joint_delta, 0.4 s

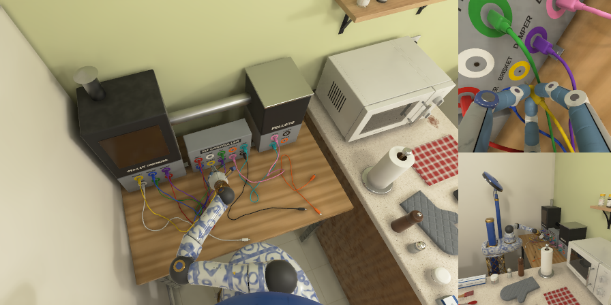R joints -72 99 -80 123 -32 -60 -67, 614 70 61, 77 0 -64, -64 0 -77, 9, tips 0 -15 146, 12 2 146, -11 0 145. Torso joints 588. Base. Camera 9 180 1335, 47 -15 -87, -32 -95 -1

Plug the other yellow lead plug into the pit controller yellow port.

R518501499476496502501491t500500500i484497492m516499492
